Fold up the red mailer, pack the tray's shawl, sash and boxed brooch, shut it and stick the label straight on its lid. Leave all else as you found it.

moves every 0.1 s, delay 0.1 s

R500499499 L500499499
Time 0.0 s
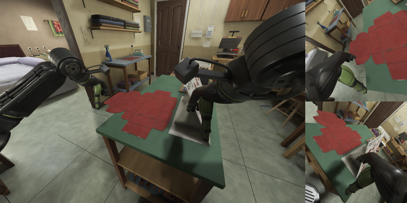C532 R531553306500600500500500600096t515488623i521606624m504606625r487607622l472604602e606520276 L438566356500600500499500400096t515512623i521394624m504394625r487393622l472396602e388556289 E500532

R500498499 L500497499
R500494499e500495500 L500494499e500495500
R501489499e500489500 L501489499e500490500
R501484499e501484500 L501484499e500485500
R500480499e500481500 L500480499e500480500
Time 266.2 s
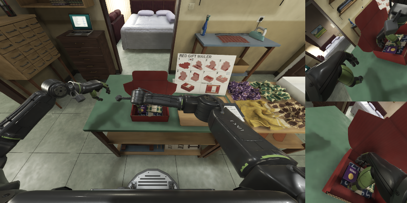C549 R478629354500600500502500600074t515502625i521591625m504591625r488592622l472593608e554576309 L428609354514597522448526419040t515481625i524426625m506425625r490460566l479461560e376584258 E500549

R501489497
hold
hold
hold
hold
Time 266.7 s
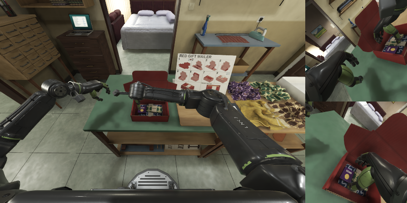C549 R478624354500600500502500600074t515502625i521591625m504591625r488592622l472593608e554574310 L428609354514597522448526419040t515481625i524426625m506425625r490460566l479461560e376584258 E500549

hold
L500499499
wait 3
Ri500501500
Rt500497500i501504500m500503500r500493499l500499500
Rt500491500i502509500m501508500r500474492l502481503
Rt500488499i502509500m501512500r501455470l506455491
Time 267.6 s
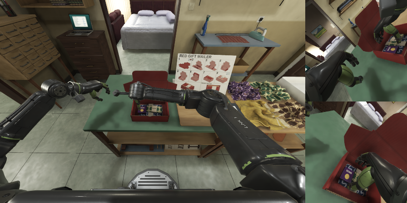C549 R478624354500600500502500600082t515498625i522596626m505595625r488581620l473587609e554574310 L428609354514597522448526419040t515481625i524426625m506425625r490460566l479461560e376584258 E500549

Rt500490498i502509499m502512500r502458451l507448465
Ri501506499r502478457l504469451
Rr501495477l500493466
Rl499502484
Rr500500498l500501496
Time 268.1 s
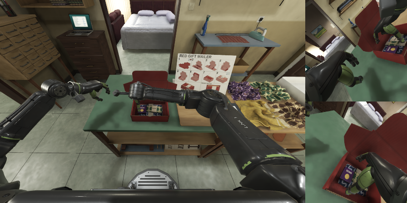C549 R478624354500600500502500600096t515488623i523605625m506606625r490540568l478539563e554574310 L428609354514597522448526419040t515481625i524426625m506425625r490460566l479461560e376584258 E500549

Rr500500498
Rl501500499
Rt500501501i500498501m500499500
R509490497504500500500t500518502i500487501m500488500 L503498501499498496500
R521477494510499500500t500517502i500488501 L506496504497494490500
R530468492514500499500i500490500m500488500 L508495506496492487500
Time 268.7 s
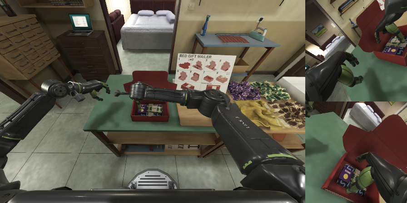C549 R483620353500600507501493600078t515502625i523593626m506597625r490540567l479539560e559573310 L429608355520596520453527416040t515481625i524426625m506425625r490460566l479461560e377585259 E500549

R532466492515500499500t500509499i500491499m500488500 L509495506495491486500
R531466492515500500500t500510500i500490500m500488500 L508496506495491485500
R530467492515500500500t500512500i500490500m500488500e530486497 L507497506496491485500
R530467492515500500500t500509500i500489500m500488500e528484496 L507497507496490485500
R530467492514500499500t501508499i500496499m500496499r500500499l500501499e529486494 L508496506496490485500
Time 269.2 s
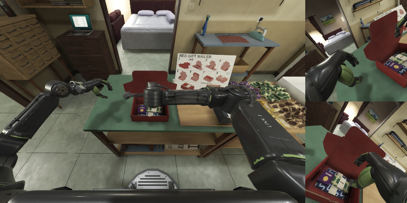C549 R498601350500594535501465594047t515517625i523579626m506579625r490540567l479538560e576566309 L434606359542589517476529407040t515481625i524426625m506425625r490460566l479461560e379590260 E500549

R522465500510500499500t500502500i500496500m500496500l500501500e520484496 L508496506495491486500
R508461512505500500500t501508499i500495500m500495499r500500499l500500499e506478501 L509497506495491486500
R499460520502500500500t501518496i499488499m500489498r500500497l500500497 L508497506496491486500
R496457523t500504499i500497499m500498499r501500500l501500500 L507497506496491485500
R496457523501500500500t499492501i501503500m500503501r500500501 L508497506496491485500
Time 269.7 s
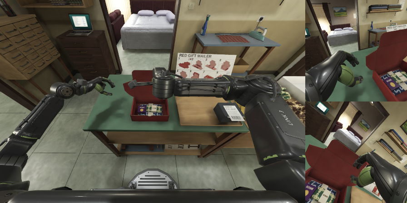C549 R503580357501589545501455589022t516532622i523568625m506569624r490540564l479539558e580555309 L438604362562576519500524403040t515481625i524426625m506425625r490460566l479461560e382595261 E500549

R498457522i501506501l500500502 L509497505495491486500
R499468516l500500501e493483502 L509496505495491486500
R500485506e496491501 L510497505496491486500
Re499496500 L509498506496490485500
L509499505495491485500
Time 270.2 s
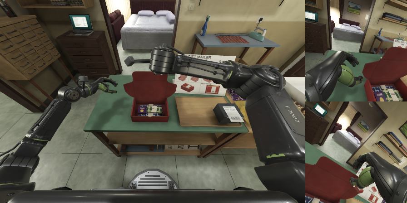C549 R502569364501589545501455589040t515519624i524574626m506574625r490540566l479539560e577549309 L443604366577559525522512403040t515481625i524426625m506425625r490460566l479461560e388601261 E500549

L509495505496491486500
R501498499 L510497505496491486500
L507498503497493489500
hold
hold
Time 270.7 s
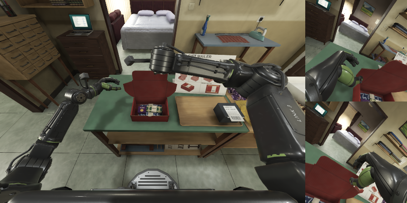C549 R502568364501589545501455589040t515519624i524574626m506574625r490540566l479539560e577548309 L447602369584544532536500407040t515481625i524426625m506425625r490460566l479461560e393607262 E500549

R501501499t500502500i500498500m500499500 L502499499t500497500i500501500m500501500
R501510504t500505500i500494500m500495500 L508503501t500494500i500505500m500505500
R502520509501500500500 L515506503
R502525511t501503500i500498500m500499500 L518508505t500499500i500502500m500502500
R502524512t501512498i499494499m500495499r500500498l500500498 L518508505501499500500t500493498i500503499m500503499r500500499l500500499
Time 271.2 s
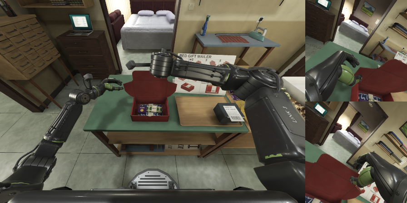C549 R502576368501589546501454589030t515524624i524569626m506570625r490540566l479539560e577553310 L451605370584544532536500407031t515476625i524430625m506430625r490460566l479461560e397609264 E500549

R501525511501499500500t500503499i500498499m500498499r500501500l500500499 L518508504t499500500i500499500m500501500r499500500
R500523509t501508498i499495499m500494499r500500498l500500498 L516508503t500494499i500503500m500503499r500500499
R501516506t500495501i500502500m500501501r500500501l500500501 L510504502t501491498i499505499m500505499r500500497l501500498
L504500500t501487497i499507499m500506498l501499497
Lt500505501i500498501m500498501r500500501l500500501
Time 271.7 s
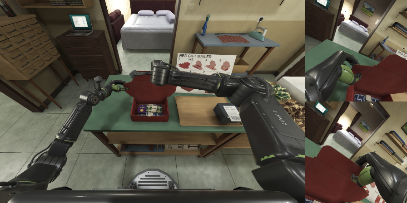C549 R502585372501589546500454589025t515527624i523567625m506567625r490540565l478539559e577559309 L457608372584543534537501407014t516465622i523436624m506435624r490460563l479461557e402612265 E500549

Li501496501l500500502
Lt499510502
hold
hold
L500500500
hold
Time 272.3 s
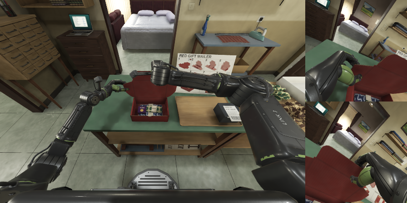C549 R502585372501589546500454589028t515525624i523568625m506568625r490540566l478539559e577558309 L457608372584543534537501407028t515474624i524432625m506431625r490460566l479461559e402612265 E500549

hold
hold
Rt500505500i500497500m500495500 Lt500495500i500504500m500505500
hold
Ri500496500m500495500 Lt500495500i500505500m500505500
Rt500504500i500496500m500495500 Lt500496500i500505500m500505500
